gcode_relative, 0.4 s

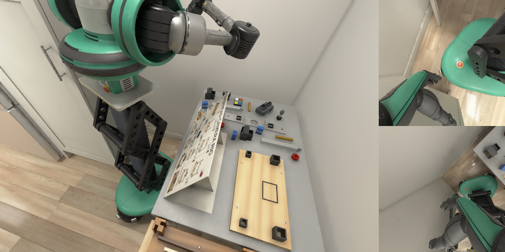R 383 119 1203, -42 90 -14, 22 -5 -97, 82, tips 15 -2 125, 24 95 125, 6 95 125, -10 40 66, -22 39 60. L 70 270 516, -64 5 -76, -74 23 64, 96, tips 15 12 123, 21 -106 124, 4 -106 125, -13 -107 122, -28 -104 102. Base. Camera -311 -604 1484, 54 44 -72, 65 -76 3

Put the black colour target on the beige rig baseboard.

T1 G91 G1 X26.6 Y2.7 Z14.1 A5.8 B12.3 C-9.3 S82.1
